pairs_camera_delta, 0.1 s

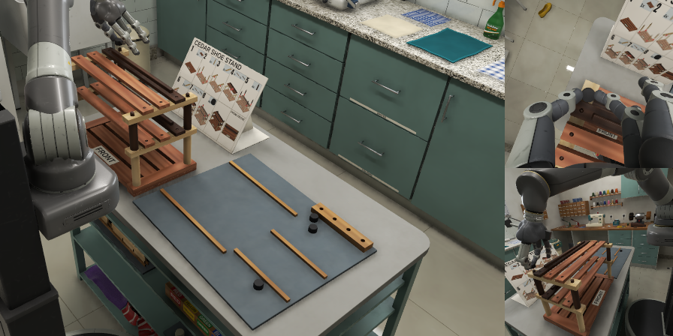R -469 -456 1900, 11 56 82, 88 33 -34, 19, tips 0 -23 175, 30 95 176, 0 19 177, -30 95 176. Base. Camera 1131, 8 -80 -59

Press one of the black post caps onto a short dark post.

position x=+1 y=+1 z=+0 rotation rx=+0.3 ry=-0.2 rz=+0.0 grip=-15 thumb thumb_x=+0 thumb_y=+7 thumb_z=-2 index index_x=+0 index_y=-1 index_z=+0 middle middle_x=+0 middle_y=-11 middle_z=-4 ring ring_x=+0 ring_y=+0 ring_z=+0 | base forward=+0 left=+0 turn_left=+0.0
